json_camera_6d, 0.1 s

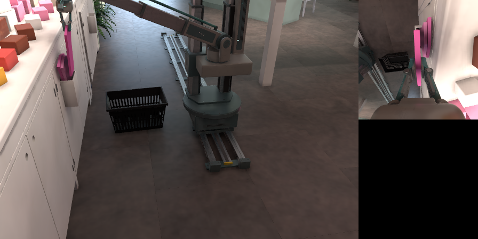R -563 -459 1561, -9 84 53, -98 2 -18, 11. Base. Camera 1383, 0 -84 -54
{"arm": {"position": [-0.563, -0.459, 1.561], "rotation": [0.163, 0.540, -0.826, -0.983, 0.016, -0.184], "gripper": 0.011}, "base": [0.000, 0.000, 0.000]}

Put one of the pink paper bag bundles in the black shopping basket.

{"arm": {"position": [-0.537, -0.460, 1.571], "rotation": [0.146, 0.542, -0.828, -0.986, 0.007, -0.169], "gripper": 0.009}, "base": [0.000, 0.000, 0.000]}
